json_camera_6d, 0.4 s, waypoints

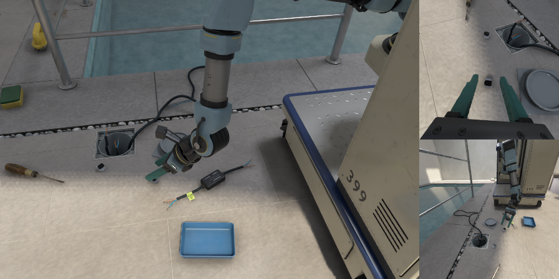R -152 84 917, -63 36 69, 35 -66 66, 46. Camera 759, 0 -71 -71
{"arm": {"position": [-0.152, 0.084, 0.917], "rotation": [-0.693, -0.661, -0.289, 0.354, -0.660, 0.662], "gripper": 0.046}}

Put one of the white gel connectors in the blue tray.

{"arm": {"position": [-0.155, 0.112, 0.946], "rotation": [-0.680, -0.685, -0.262, 0.403, -0.648, 0.647], "gripper": 0.040}}
